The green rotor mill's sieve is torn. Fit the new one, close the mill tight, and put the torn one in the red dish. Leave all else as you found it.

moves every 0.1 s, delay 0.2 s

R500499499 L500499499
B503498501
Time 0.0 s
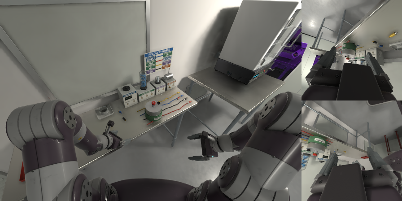C543 R551653321439576523486519403094e568546286 L456659342535573558415500552094e443551288

B512494503
B524488505
B535482508
L503502506 B544478510
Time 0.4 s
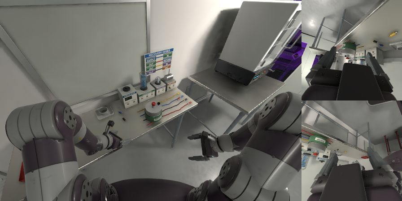C542 R552652322440576524486519403094e569546287 L457659342536573559415499552094e443551289

B550475511
B554473512
B555473513
B553473512
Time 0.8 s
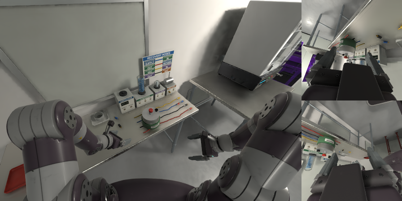C543 R551653321439576523486518403094e567546282 L456659341535573558415500552094e441552285

B549475511
B542479510
B532484508
B521490505
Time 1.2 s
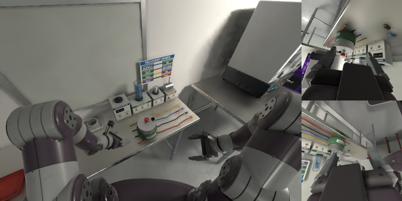C543 R551653320439576523486518403094e567545282 L456659341535573558415499552094e441551285

B509495502
R497498496
hold
hold
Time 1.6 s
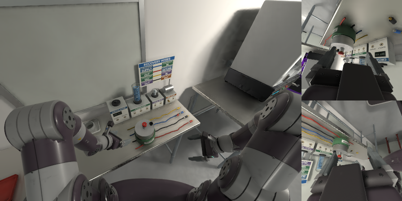C543 R551653320439576523486518403094e568545284 L456660340535573558415500552094e442551285

hold
hold
hold
hold
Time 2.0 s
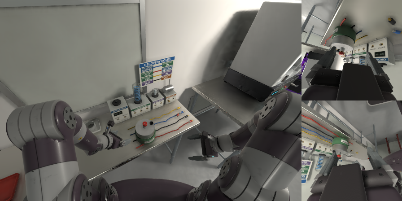C543 R551653321439576523486518403094e568546286 L456659342535573558415500552094e443551288

hold
R493500498505494497500 L503499501501506505500e502498503
R486501498510488494500 L506499505502513511496
R481501498513484492500 L508499507502516514500
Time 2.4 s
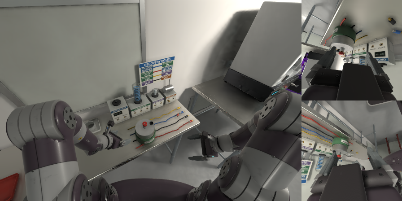C543 R551653321440576523487519403094e568546286 L456659342535573558415499553094e443551288

R479501498514482491500e480498490 L508498508503518515500e506498499
R479501497514481490500 L508498507503519515497e507496504
R479501496514480490500e489498495 L509498507502519514495e507497503
R479501497513480491500 L509498508502519514500e507498503
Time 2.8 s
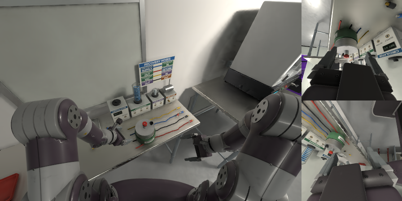C543 R542653320444579524515538409094e562544284 L460658345533579552434479572087e446549288

R479501497512480491500 L509498508502520514500
R479501497513479491500 L509498507502520513500
R479501497513479491500 L509498507502520513495
R479501497512480491500 L509498507502520512500
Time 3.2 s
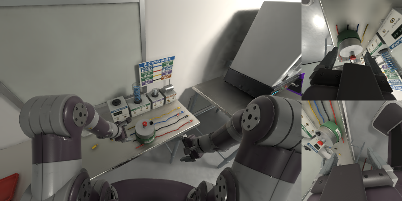C543 R533654319449583523547550427094e555542281 L464658349529584545464466587085e449548290

R480500498511480491500e487502485 L509498508501520512500
R480500498511479491500e489502487 L509498508501521512500
R479501498511479492500e491501492 L509498507501521511495
R479501498510480492500e491500497 L509498508501520511500e503497507
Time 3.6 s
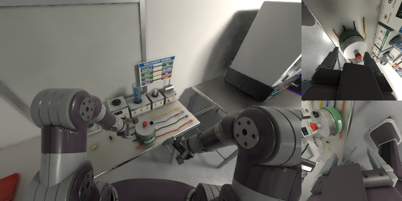C543 R524655319454586523573551455094e548543276 L468658352525589538500460592080e452547294

R479501497510480491500 L510498508501521511500
R479501497510479491500e492500497 L509498507500521510500e503499505
R479500498509480492497 L509497507500521510496
R479500498509480492500 L509497508500522510500
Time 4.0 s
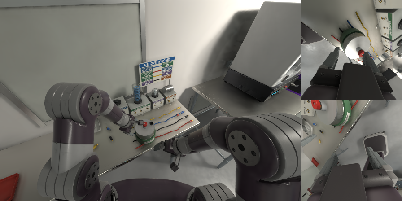C543 R514656318459588523589544489094e544544273 L472658356521592532535463586075e456547299

R480500498509480491500 L509498508499522509497
R480501498508480491500 L509498507499522509500
R479501498507480492500 L509497507499522508500
R478500497507480492500 L510498507498522508500
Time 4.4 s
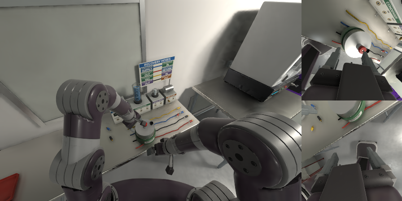C543 R505657317465591523593530522091e541544272 L476657360516596525566471569068e459547302

R478500498507481492500 L509498507498522508495
R479501498506481492500 L509498507498522507500
R480500498505481492500 L509498507498522506500
R481499498504483492500 L509497507498522506500
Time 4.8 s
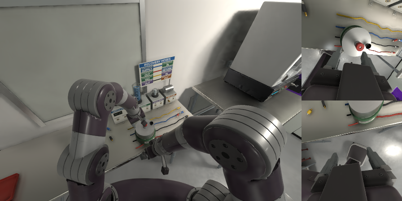C543 R495658317470593523585514551091e535544275 L480656363511598517588483543063e462550306

R483500497504486494500 L509497507497520505500
R490500498502492497500 L505498504498512503500
L502499500500504501497
L501499498500501500497
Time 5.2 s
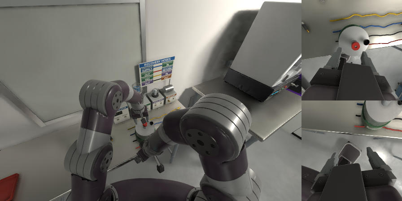C543 R488659316475594522571502570091e525542280 L483656366507599510599492515063e466553309

R500498499 L501499498500500500500
hold
hold
Re503502497
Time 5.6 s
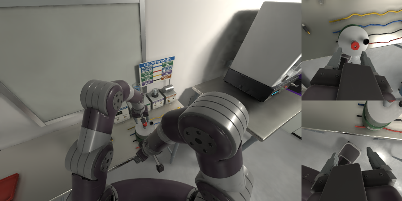C543 R487658316475594522571502570091e524542281 L483655367506599510599492513060e466553310

Re504503496
Re501501499
R500499499500499500500e501501499
Re510508490
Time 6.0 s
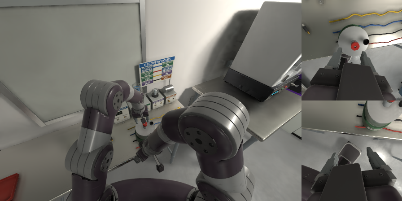C543 R488658316475594522571502570091e524542280 L483655367506599510599492513060e466553310

R499500499e512510488 L501499500500502500500
R498500498501498499500e498501500 L505499503499510502500
R496500498501497498500e510512488 L508498506497519504496
R497500499e500502499 L509497507496522505500
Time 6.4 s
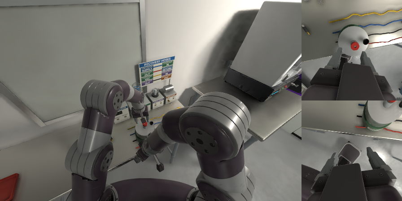C543 R487658316475594522570502571091e525542280 L484655367506599509599493510060e466553310

Re507507492 L509498507496522504500
Re507506493 L509500506496519503500
Re507506493 L507503504497515502500
Re507506493 L503506501499509501500
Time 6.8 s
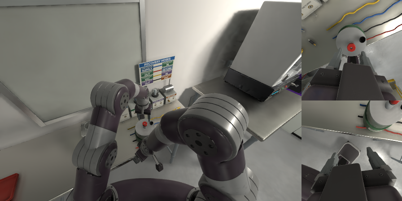C543 R486658316476595522568501573091e524542280 L487655370501600502598499478056e469557314

Re512509489 L500506499e501502502
L500503499e501500503
hold
hold
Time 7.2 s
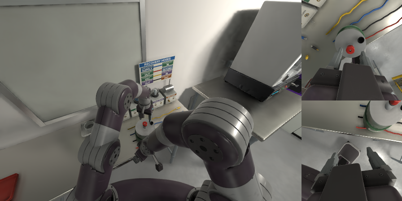C543 R486658316476595522569500573091e526543278 L489657371500600500595500467056e471560317

R500500499500499500500
hold
hold
hold
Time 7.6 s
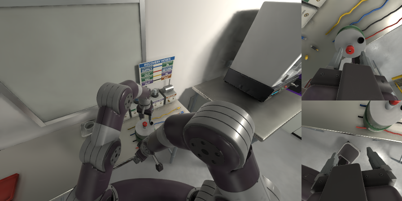C543 R486658316476595522568500573091e527545278 L489658372500600500595500468056e471561317

hold
hold
R500499498 L500498498
hold
R500499498
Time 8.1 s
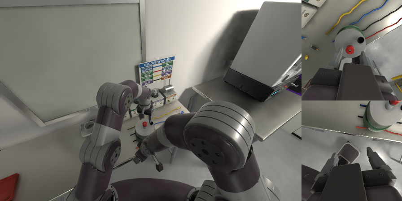C543 R486658316476595522568500573091e527545278 L489658371500600500595500468056e471560317

R500499498
hold
L500499499500502500500
L500500498500509500500
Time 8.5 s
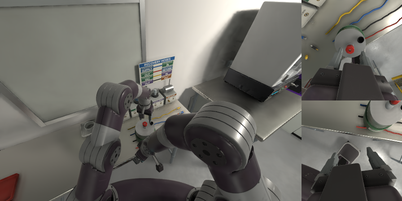C543 R486658315476595522568500573091e527544277 L489657371500600500595500468056e471560317

L499501498500519500500
L498502497500531500500
L497503496501541500500
L497503496501546500500
